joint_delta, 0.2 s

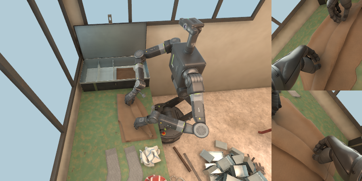R joints 72 6 -99 89 34 -67 77, 458 108 830, 0 0 -100, 94 35 0, 11, tips 15 34 125, 21 60 125, 4 60 125, -12 60 122, -28 62 109. L joints 2 63 -18 115 48 -52 17, 400 327 828, -1 -1 -100, -95 30 0, 10, tips 15 -34 125, 21 -59 125, 4 -60 125, -13 -60 121, -28 -62 109. Torso joints 323. Base. Camera 500 866 1933, -8 -63 -77, -99 12 0

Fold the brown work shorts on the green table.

R493499497497490504505499t500500500i500499501m500500500r500500500l501500500 L491497500498492509501499t500500499i500500500m500500500r500500500l500499500 B500500500
